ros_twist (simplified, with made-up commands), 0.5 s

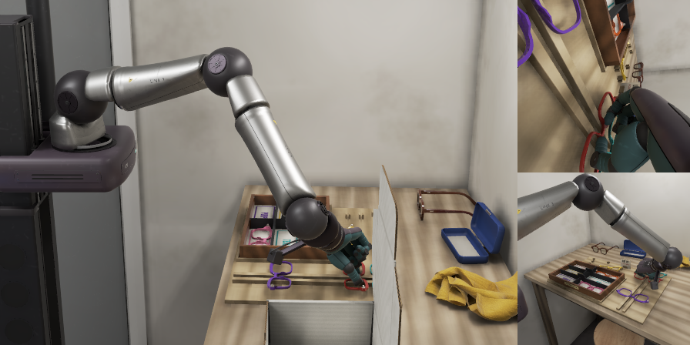R 651 -221 18, 60 0 -80, 5 100 3, 10, tips 17 28 106, 18 62 108, 6 43 74, -10 40 65, -21 39 59. Base. Camera 469 -1728 731, -1 95 -31, 100 1 -1

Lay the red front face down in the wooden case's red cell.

twist: {linear: {x: -0.005, y: 0.028, z: 0.080}, angular: {x: 0.00, y: 0.00, z: 0.00}}
gripper: {position: 0.000}
thumb: {thumb_x: 0.000, thumb_y: 0.002, thumb_z: 0.001}
index: {index_x: 0.002, index_y: -0.004, index_z: 0.000}
middle: {middle_x: 0.000, middle_y: 0.000, middle_z: -0.007}
ring: {ring_x: 0.000, ring_y: 0.000, ring_z: -0.007}
little: {little_x: 0.001, little_y: -0.001, little_z: -0.006}
cmd_vel: {linear: {x: 0.000, y: 0.000}, angular: {z: 0.000}}
